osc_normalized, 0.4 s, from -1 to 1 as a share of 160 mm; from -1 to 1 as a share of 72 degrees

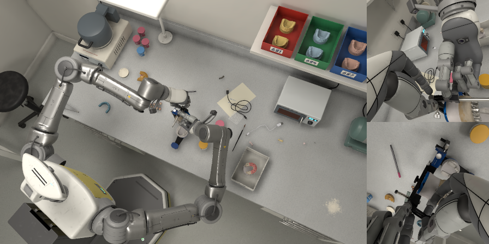R 621 -106 266, 0 100 -5, 0 -5 -100, 0, tips 18 41 122, 21 59 124, 7 49 67, -11 47 60. L 656 -102 280, 3 1 -100, -64 77 -1, 4, tips 16 -36 135, 17 -65 136, 7 -47 79, -11 -43 70. Base. Camera 359 -541 1599, 17 28 -95, 61 -78 -12

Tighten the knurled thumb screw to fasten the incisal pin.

[0.000, 0.000, 0.000, 0.000, 0.000, 0.000, 1.00, 0.000, 0.000, 0.000, 0.000, 0.000, 0.000, 0.000, 0.000, 0.000, 0.000, 0.000, 0.000, -0.002, 0.000, 0.001, 0.001, 0.005, -0.081, 0.99, 0.003, -0.033, -0.009, 0.005, 0.036, -0.009, 0.000, 0.000, -0.007, 0.000, 0.000, 0.000, 0.000, 0.000, 0.000]
